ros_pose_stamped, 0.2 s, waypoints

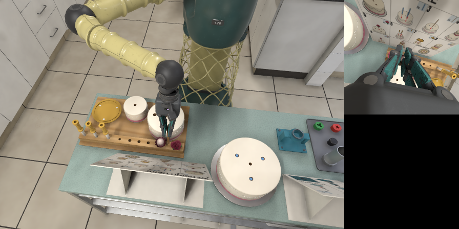R 804 -138 280, 29 1 -96, 4 -100 1, 9. Camera 1182 -49 991, -53 -10 -84, -18 98 -1
pose: {position: {x: 0.8035, y: -0.1381, z: 0.2805}, orientation: {x: -0.989, y: -0.021, z: -0.145, w: 0.000}}
gripper: {position: 0.0086}

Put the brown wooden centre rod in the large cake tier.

pose: {position: {x: 0.8075, y: -0.0844, z: 0.2864}, orientation: {x: -0.988, y: -0.044, z: -0.149, w: 0.006}}
gripper: {position: 0.0000}
